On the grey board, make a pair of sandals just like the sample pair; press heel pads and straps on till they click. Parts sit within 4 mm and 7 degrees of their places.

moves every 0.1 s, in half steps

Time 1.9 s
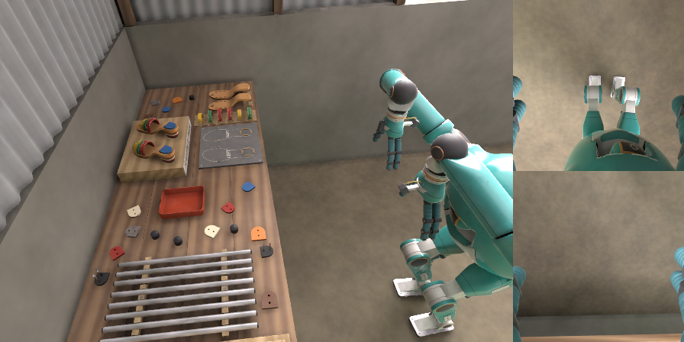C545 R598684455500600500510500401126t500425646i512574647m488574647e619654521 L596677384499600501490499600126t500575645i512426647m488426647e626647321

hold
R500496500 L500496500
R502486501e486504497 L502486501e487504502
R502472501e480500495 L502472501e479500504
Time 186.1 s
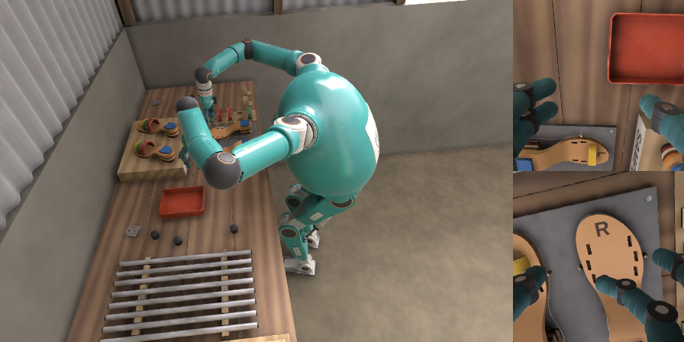C545 R429714555497600500507500600068t500445645i512554647m488504644e480654612 L435689456500600500400500495073t500546645i512456646m488456647e466634388

R485500620501496498500
R486500618501498498500
R488508615500498496500
R488514606
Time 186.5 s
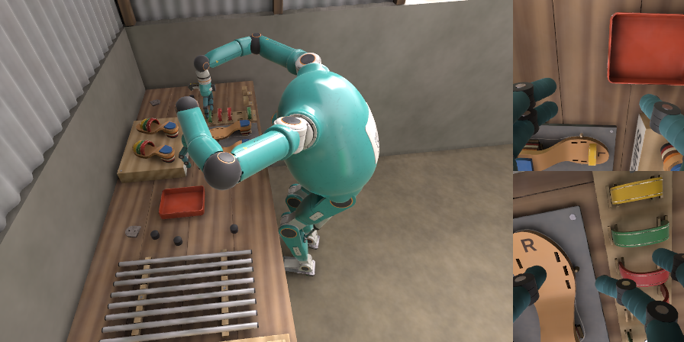C545 R426714581499600499505501600068t500445645i512554647m488504644e490654623 L435689456500600500400500495073t500546645i512456646m488456647e466634388

R491524577501498498500
R494528547
R497520521
hold
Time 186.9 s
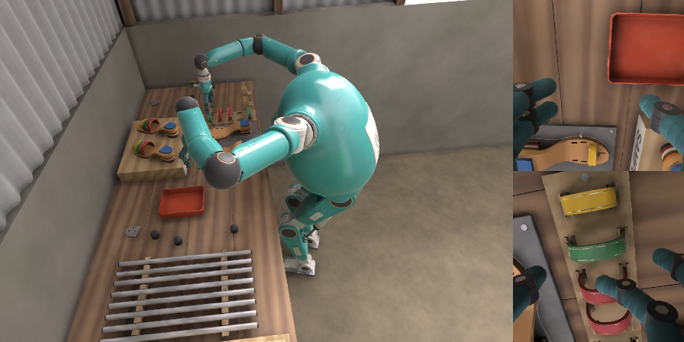C545 R425719593500600500504500600068t500445645i512554647m488504644e493656625 L435689456500600500400500495073t500546645i512456646m488456647e466634388

hold
R500500500
R500504500t500510500i500496500m500500502
R499520497500502500500i500495500
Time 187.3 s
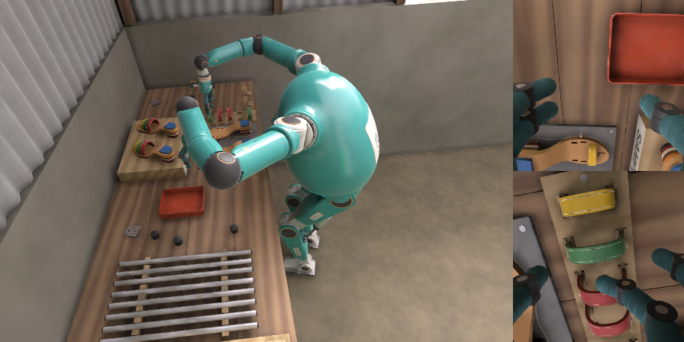C545 R425720593500600500504500600062t500449645i512553647m488505646e493656625 L435689456500600500400500495073t500546645i512456646m488456647e466634388

R499538493500504500500t500509500i500495500
R499550493t500506500i500495500
R500550496500502500500t500506500i500495500
R501540498t500505500i500495500
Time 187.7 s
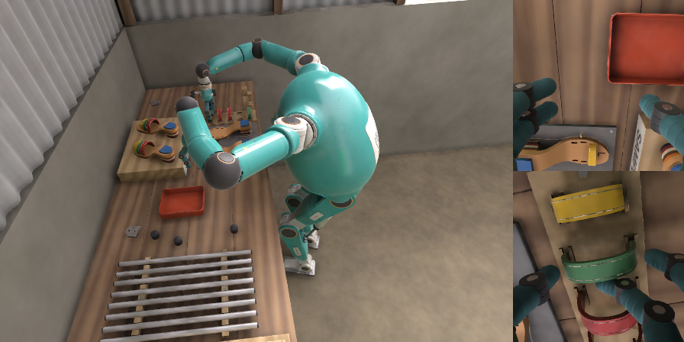C545 R425730592500600500506500600051t500458645i512547646m488504646e492661625 L435689456500600500400500495073t500546645i512456646m488456647e466634388

R501524498t500505500i500495500
R500510500t500505500i500495500
Rt500501500i500495500
Rt500504500i500496500m500497499
Rt500510499i500492500m500493497
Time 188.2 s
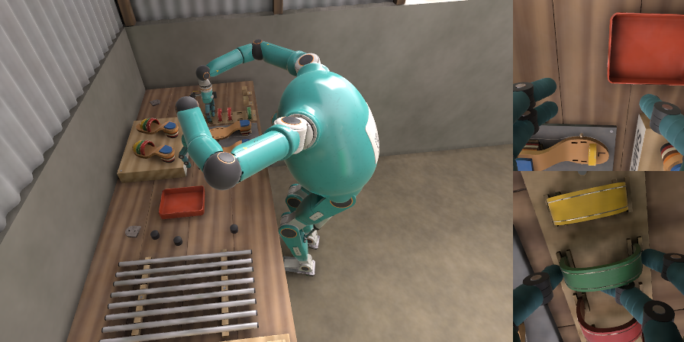C545 R425732592500600500506500600047t500460645i512544646m488504646e492662624 L435689456500600500400500495073t500546645i512456646m488456647e466634388

R500502500t500514498i500489500m500491496
hold
Rt500513498i500486499m500494498
hold
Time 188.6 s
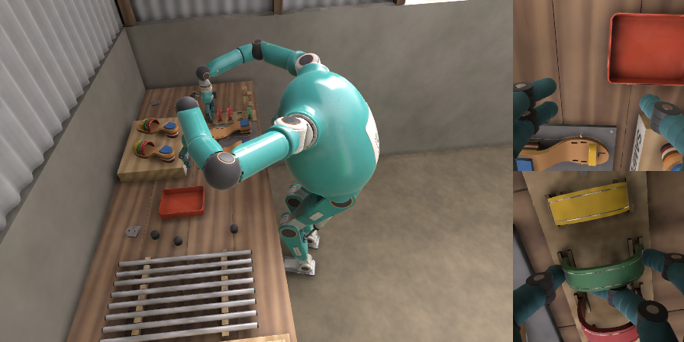C545 R425732591500600500506500600040t500463645i512545647m488495643e492662624 L435689456500600500400500495073t500546645i512456646m488456647e466634388

hold
Rt500513498i500485499
R500502500
R500498500
R500476500
R499448497
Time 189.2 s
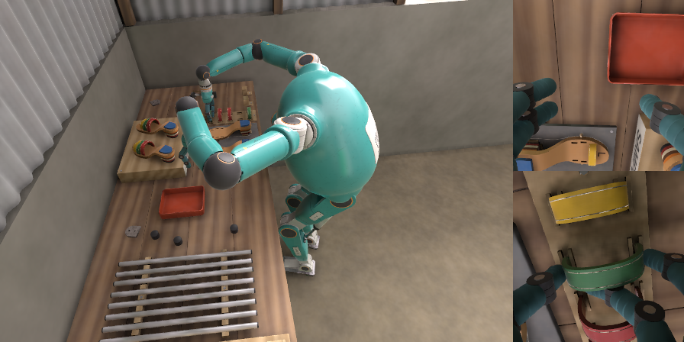C545 R425730591500600500506500600038t500464645i512545647m488494643e492661625 L435689456500600500400500495073t500546645i512456646m488456647e466634388

R502416488e500454500
R508402470
R514422439
R522454409
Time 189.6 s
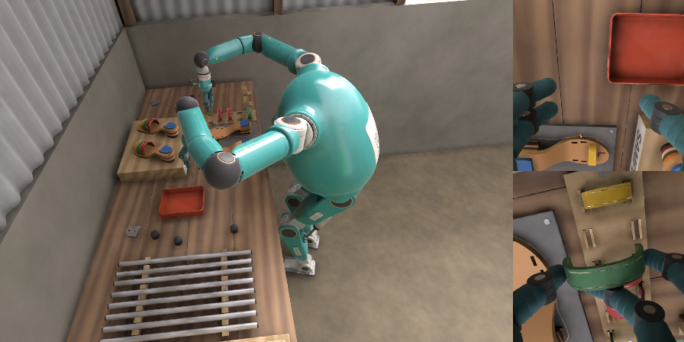C545 R426712584500600500506500600038t500464645i512545647m488493642e491652624 L435689456500600500400500495073t500546645i512456646m488456647e466634388

R526480390
R527494384
R527500384
R527500384
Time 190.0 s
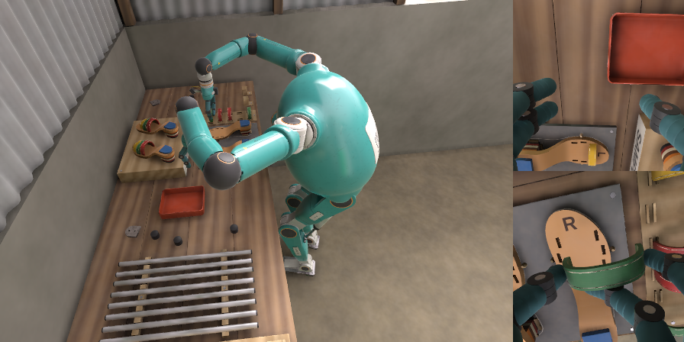C545 R432710560500600500506500600038t500464645i512545647m488493642e483652616 L435689456500600500400500495073t500546645i512456646m488456647e466634388

R528500382
R527502384e454496435
R527502384e457492430
R527508389i500484498m500501500e461500427
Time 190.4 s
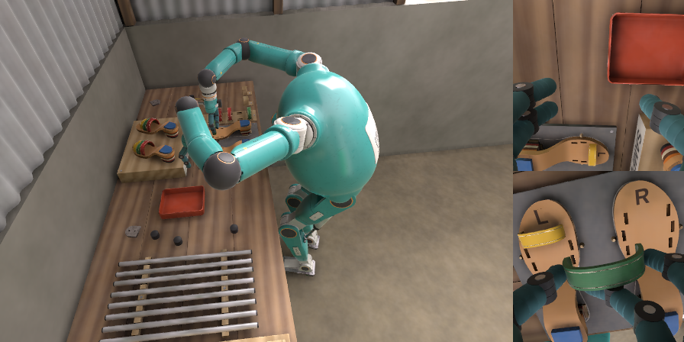C545 R439710534500600500506500600038t500464645i512545647m488493642e473651601 L435689456500600500400500495073t500546645i512456646m488456647e466634388

R522534409e468520436
R515562433
R509564459
R506550478
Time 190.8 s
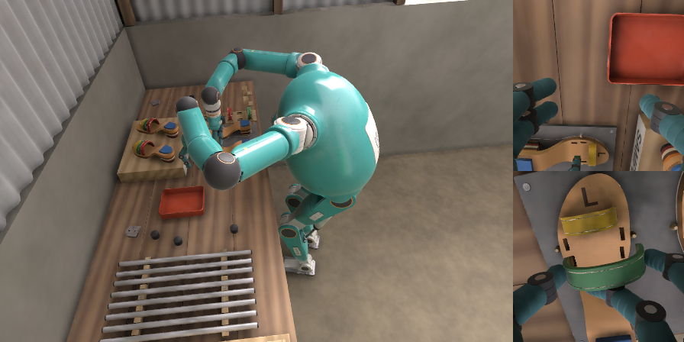C545 R442720519500600501506499600038t500464645i512546646m488494642e468657589 L435689456500600500400500495073t500546645i512456646m488456647e466634388

R502528492
hold
hold
hold
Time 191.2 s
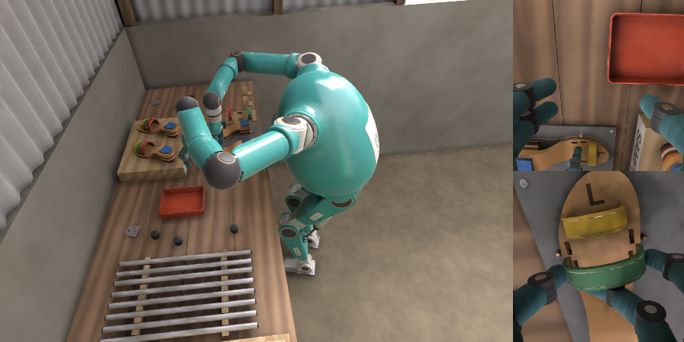C545 R443724518500600500506500600038t500464645i512546646m488494642e468659589 L435689456500600500400500495073t500546645i512456646m488456647e466634388

R490508497499500502500
R482516495500502504500
R486518497500502504500
R494514499
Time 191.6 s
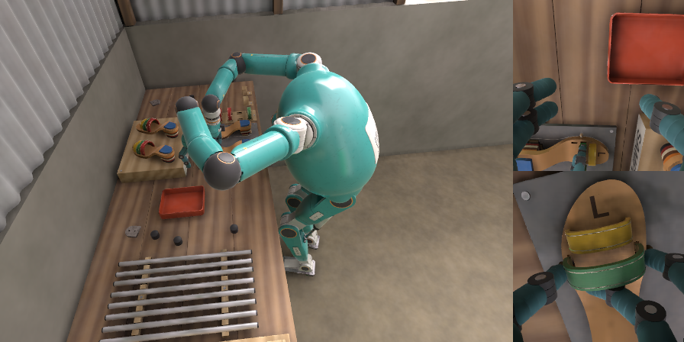C545 R440727517497600500507500600038t500464645i512546646m488494642e467661588 L435689456500600500400500495073t500546645i512456646m488456647e466634388

R499512502
R500512500
hold
hold
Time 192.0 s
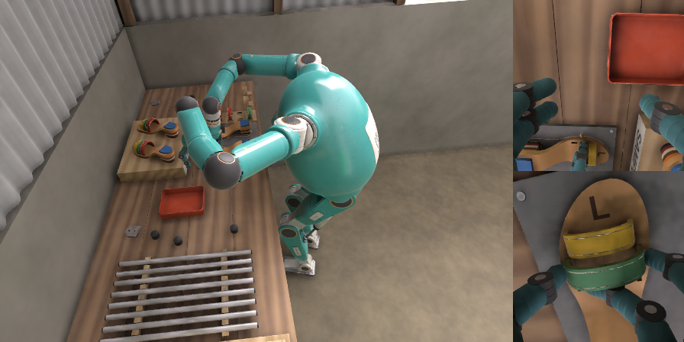C545 R440729517497600500507500600038t500464645i512546646m488494642e467662588 L435689456500600500400500495073t500546645i512456646m488456647e466634388

hold
R500506500
R500514500
R500520500t500511498m500499500
R500524500
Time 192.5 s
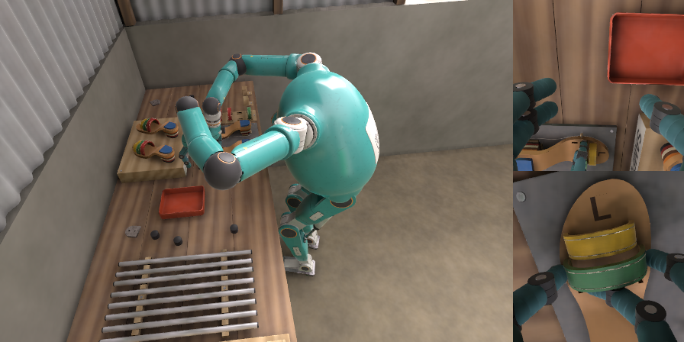C545 R440730517497600500507500600038t500465645i512547646m488494642e467663587 L435689456500600500400500495073t500546645i512456646m488456647e466634388

R501522503i500485500
hold
R500510504
R500502504
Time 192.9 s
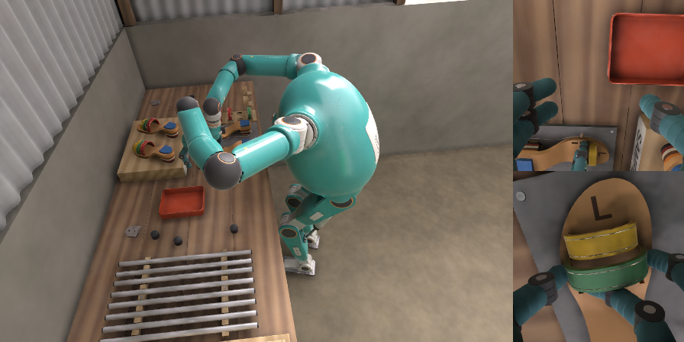C545 R440730516497600500507500600038t500465645i512547646m488494643e467663587 L435689456500600500400500495073t500546645i512456646m488456647e466634388

R501496503
R499492502
Rt500513498i500484500m500499500
R500496500
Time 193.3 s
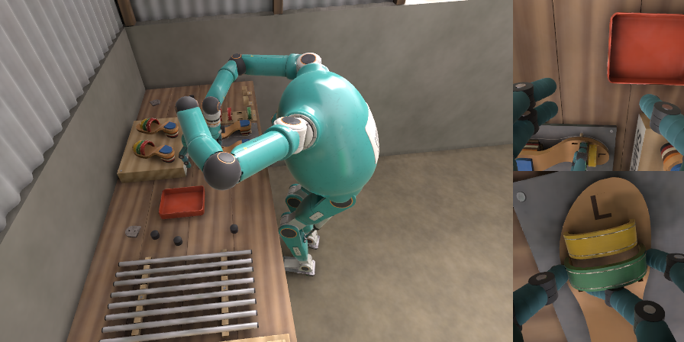C545 R440729517497600500507500600037t500466645i512547647m488494643e467662588 L435689456500600500400500495073t500546645i512456646m488456647e466634388

hold
hold
R500498500
R500496500
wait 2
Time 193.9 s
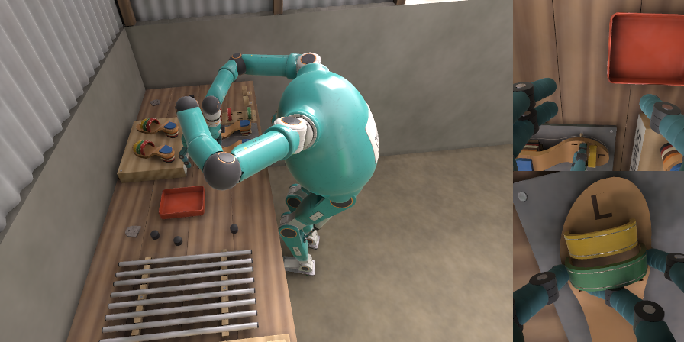C545 R440728517497600500507500600037t500466645i512548647m488494643e467662588 L435689456500600500400500495073t500546645i512456646m488456647e466634388

hold
R498504499t500520494i500476497m500492495
R499508497t500531489i500466494m500485490
Rt500532488i500465494m500485490
Rt500532488i500463493m500491494
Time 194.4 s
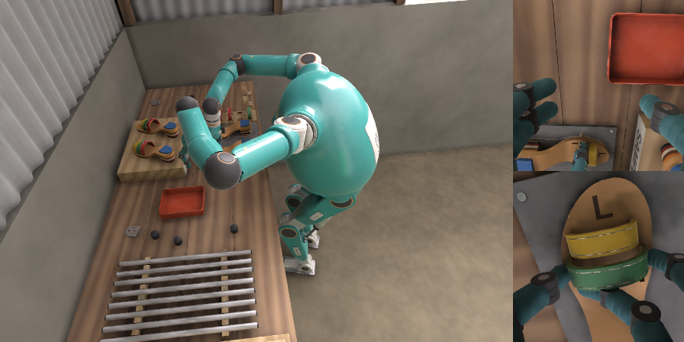C545 R440729516497600500507500600033t500468645i512548647m488488640e467662587 L435689456500600500400500495073t500546645i512456646m488456647e466634388

Rm500492496
Rm500493496
hold
Rt500486501i500508500m500512508
Rt500470498i500513500m500518509
Rt500470498i500515499m500523510
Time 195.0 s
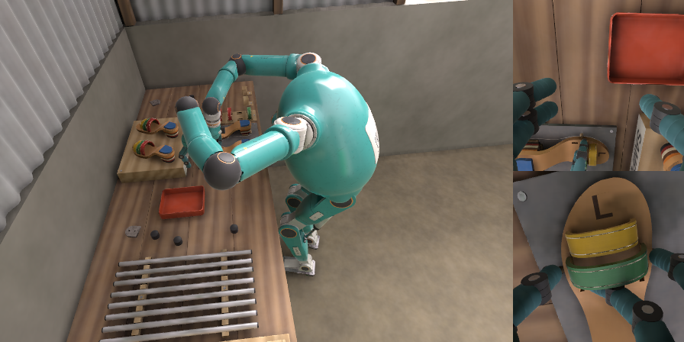C545 R440729516497600500507500600059t500451645i512555647m488500648e467662587 L435689456500600500400500495073t500546645i512456646m488456647e466634388

Rt500474496i500510499m500522507
Rt500496500i500498500m500504501
Rt500505502i500494500m500495496
Rt500508503i500493501m500494496
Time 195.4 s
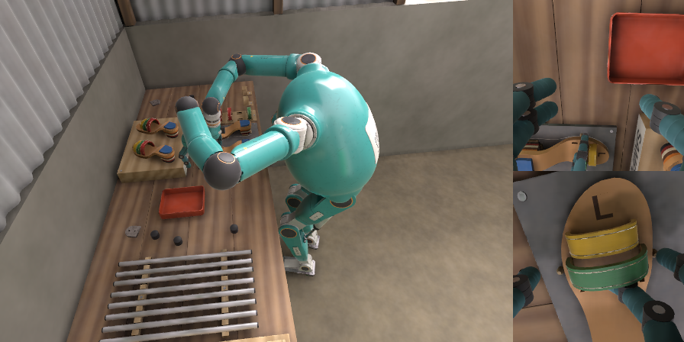C545 R440729516497600500507500600074t500441644i512557646m488507649e467662587 L435689456500600500400500495073t500546645i512456646m488456647e466634388

Ri500496500m500496496
Rm500498496
Rm500498497
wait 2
R500470500
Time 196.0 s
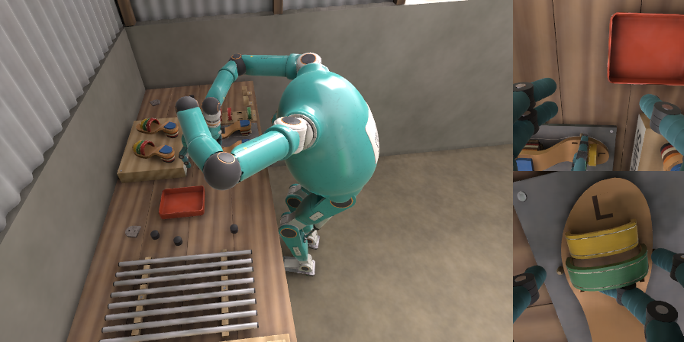C545 R440729516497600500507500600067t500444646i512554646m488504644e467662587 L435689456500600500400500495073t500546645i512456646m488456647e466634388

R500440504
R498428531
R498434564
R498458593
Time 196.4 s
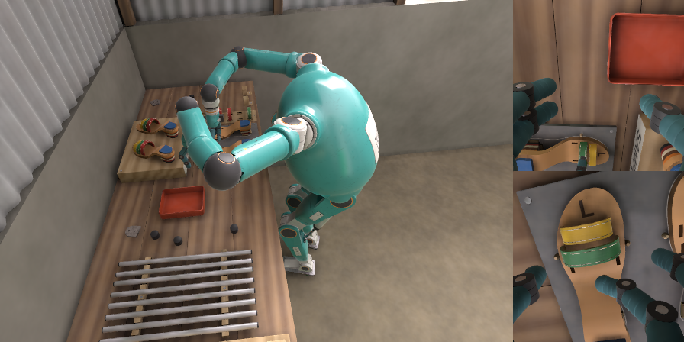C545 R440715523497600500507500600067t500444646i512554646m488504645e470655594 L435689456500600500400500495073t500546645i512456646m488456647e466634388

R499486612501498498500
R498500621
R498500621
R498500621499500497500e561490574
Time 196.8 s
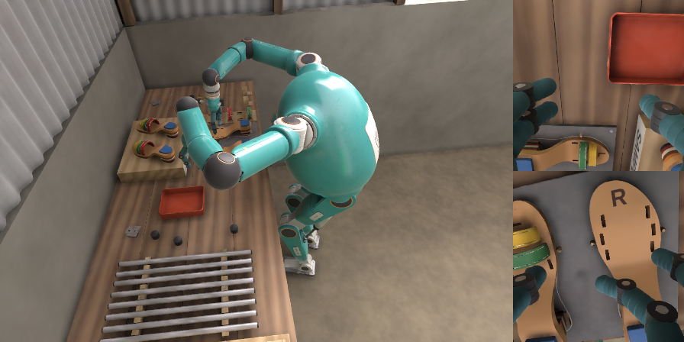C545 R439713549497600500506500600067t500444646i512554646m488504645e481654613 L435689456500600500400500495073t500546645i512456646m488456647e466634388

R498500621
R497500623501500498500
R497504618502498497500
R498506614
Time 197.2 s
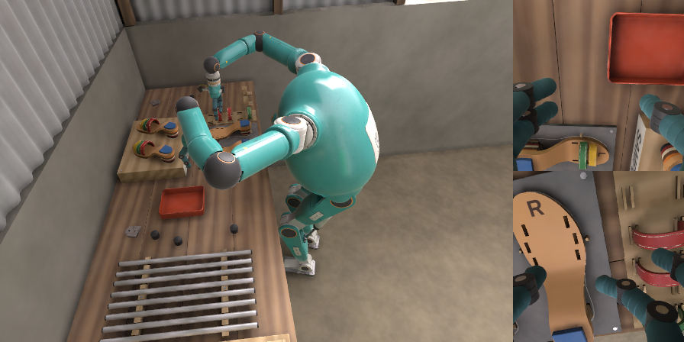C545 R438714575500600499505501600067t500444646i512554646m488504645e495652626 L435689456500600500400500495073t500546645i512456646m488456647e466634388

R498514605
R498524580
R498528547
R499520522
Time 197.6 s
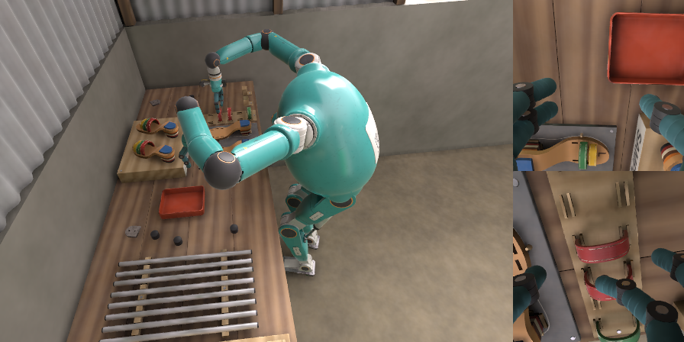C545 R438718593500600499505501600067t500444646i512554646m488504645e502654632 L435689456500600500400500495073t500546645i512456646m488456647e466634388

hold
hold
hold
R499518497t500510500i500495500m500500502
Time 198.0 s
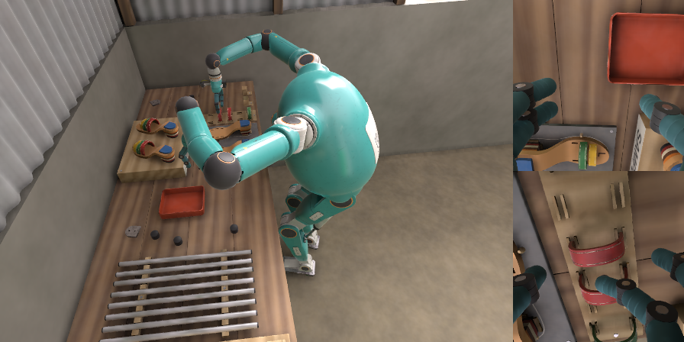C545 R437719594500600500505500600067t500444646i512554646m488504645e503654632 L435689456500600500400500495073t500546645i512456646m488456647e466634388

R500538496500502500500
R500548496500504500500t500509500i500495500e493516496
R500548496t500506500i500495500e493514496
R501538498t500505500i500495500
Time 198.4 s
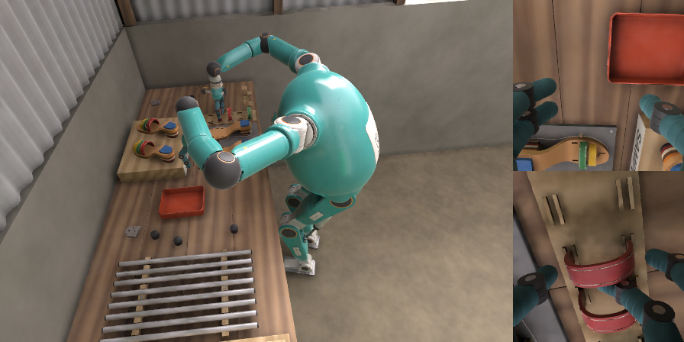C545 R438730593500600500507500600053t500455646i512547646m488504646e502657631 L435689456500600500400500495073t500546645i512456646m488456647e466633388

R501524498t500505500i500495500
R500508500t500505500i500495500
Rt500505500i500495500
Rt500505500i500495500
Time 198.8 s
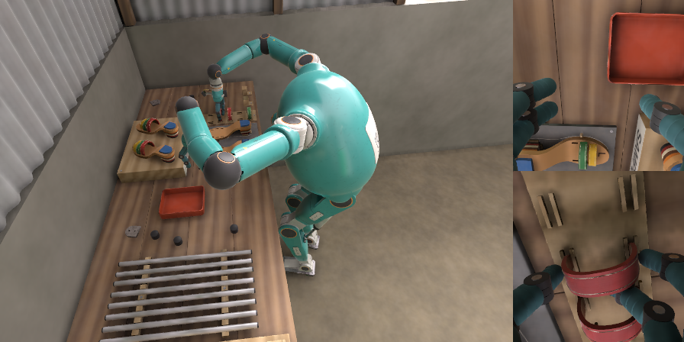C545 R438731593500600500507500600045t500461646i512542646m488504646e502659631 L435689456500600500400500495073t500546645i512456646m488456647e466634388

Rt500505500i500495500
Rt500501500i500499500
Rt500506499i500495500m500496498
Rt500511498i500491499m500492496
Rt500514497i500489499m500491496
Rt500512498i500488499
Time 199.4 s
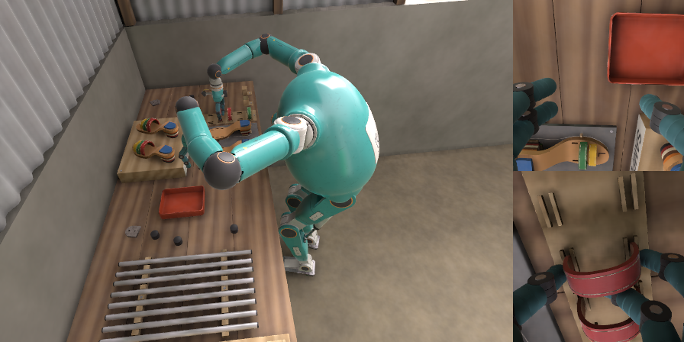C545 R438731593500600500507500600038t500465645i512542646m488498643e502659631 L435689456500600500400500495073t500546645i512456646m488456647e466634388

Rt500512498i500486499m500495499
Rt500512498
hold
hold
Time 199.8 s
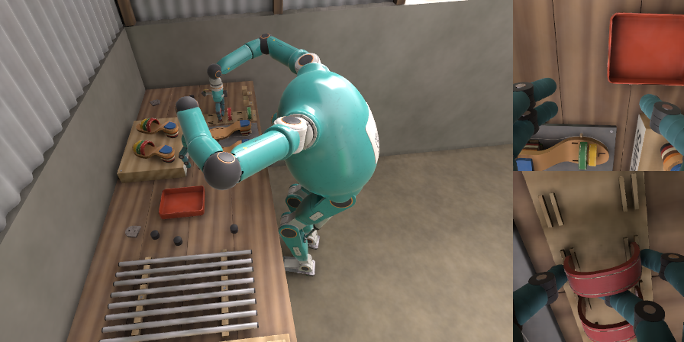C545 R438731593500600500507500600035t500465645i512542647m488493642e502659631 L435689456500600500400500495073t500546645i512456646m488456647e466634388

hold
R498500499
R499496497
R499476497
R499450497i500483498m500499500
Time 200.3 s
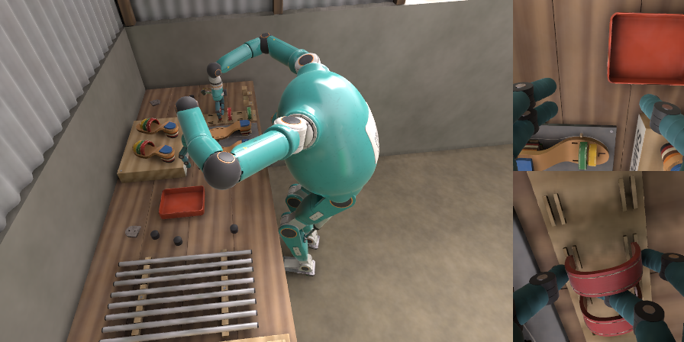C545 R438728592500600500507500600034t500466645i512543647m488493642e501658631 L435689456500600500400500495073t500546645i512456646m488456647e466634388

R502420488
R505406471
R508424438
R511456407
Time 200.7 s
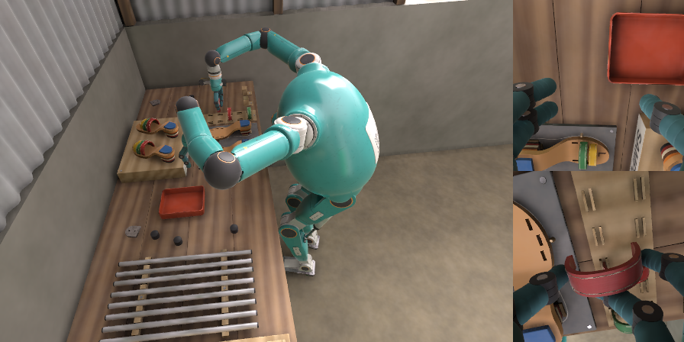C545 R439711582499600500507500600034t500466645i512543647m488492642e500651630 L435689456500600500400500495073t500546645i512456646m488456647e466634388

R514482391
R515494384e443494454
R516500383
R516500383
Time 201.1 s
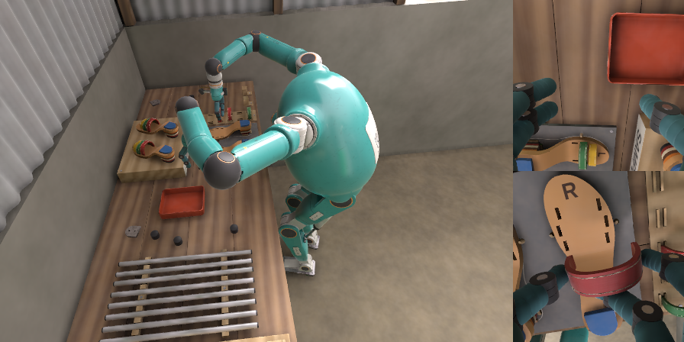C545 R443710557500600500507500600034t500466645i512543647m488492642e488650621 L435689456500600500400500495073t500546645i512456646m488456647e466633388

R516500383
R516500383
R515502384
R515508389498500499500
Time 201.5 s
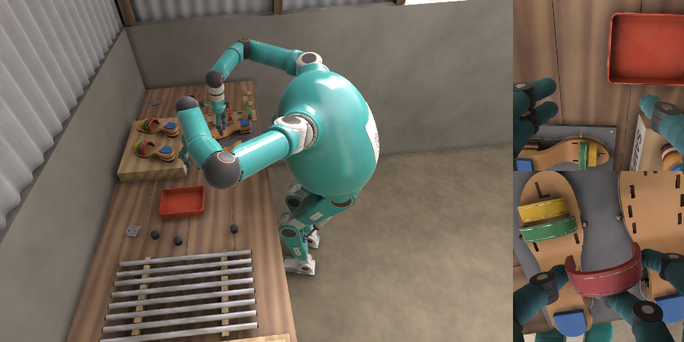C545 R446710532500600501507499600034t500466645i512543647m488492642e475651604 L435689456500600500400500495073t500546645i512456646m488456647e466634388

R513532408e462512430
R510558430
R506560457
R503548479
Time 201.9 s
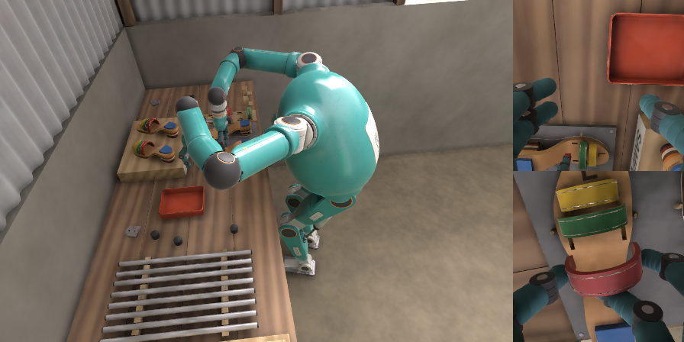C545 R448721518500600500507500600034t500466645i512543647m488492642e469656592 L435689456500600500400500495073t500546645i512456646m488456647e466634388

R502526492
hold
R500500500
hold
R498502499
R489510499502502501500
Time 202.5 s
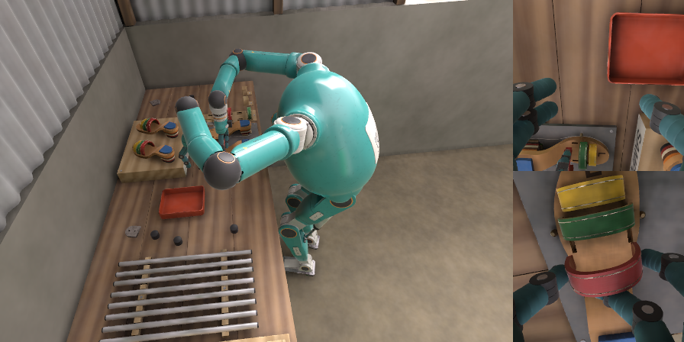C545 R449723518500600500507500600034t500466645i512543647m488492642e468658591 L435689456500600500400500495073t500546645i512456646m488456647e466634388

R482518499
R487516499502502501500
R493514501
R497514501
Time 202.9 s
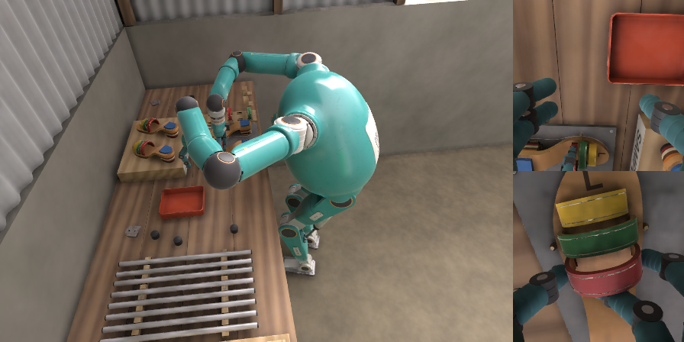C545 R446726518499600501508499600034t500466645i512543647m488492642e468660589 L435689456500600500400500495073t500546645i512456646m488456647e466634388

R500512500
R500506500
R500502500
hold
hold
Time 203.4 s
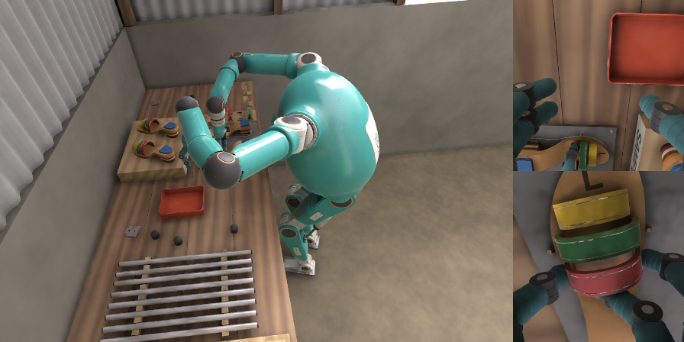C545 R446728518499600501508499600034t500466645i512543647m488492642e468661589 L435689456500600500400500495073t500546645i512456646m488456647e466634388

R500508500
R500514500
R500518500
R500524500
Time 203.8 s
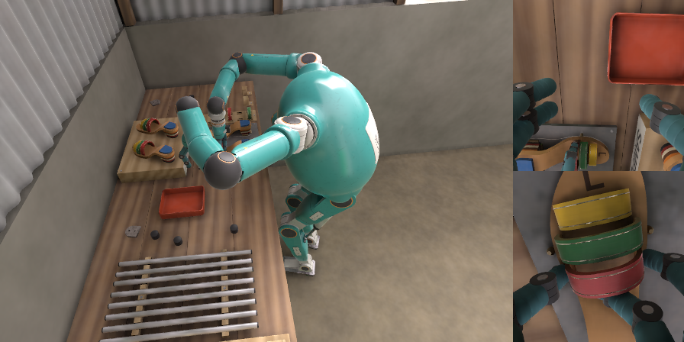C545 R446729517499600501508499600034t500467645i512544646m488492642e468661589 L435689456500600500400500495073t500546645i512456646m488456647e466634388

hold
Rt500512498i500484499
R501510503
R501500503
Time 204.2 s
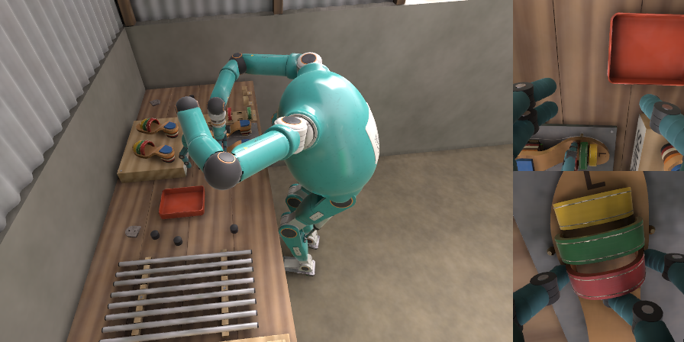C545 R446729517499600501508499600034t500467645i512544646m488492642e468662589 L435689456500600500400500495073t500546645i512456646m488456647e466634388

R501494503
R501490503
R499492502
hold
